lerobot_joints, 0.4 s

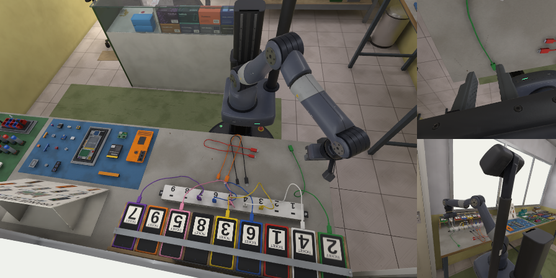R joints -32 43 53 4 101 24, 470 271 164, -29 -11 -95, 15 -99 7, 31. Torso joints 463. Base. Camera 890 9 908, -52 -14 -84, -14 99 -8
{"j1.pos": -31.8, "j2.pos": 43.4, "j3.pos": 53.2, "j4.pos": 3.7, "j5.pos": 101.2, "j6.pos": 23.7, "grip.pos": 28, "t1.pos": 463.3, "forward.pos": 0.0, "left.pos": 0.0, "turn_left.pos": 0.0}

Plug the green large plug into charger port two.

{"j1.pos": -31.7, "j2.pos": 43.4, "j3.pos": 66.0, "j4.pos": 10.1, "j5.pos": 103.5, "j6.pos": 18.9, "grip.pos": 28, "t1.pos": 463.3, "forward.pos": 0.2, "left.pos": 0.1, "turn_left.pos": 0.0}
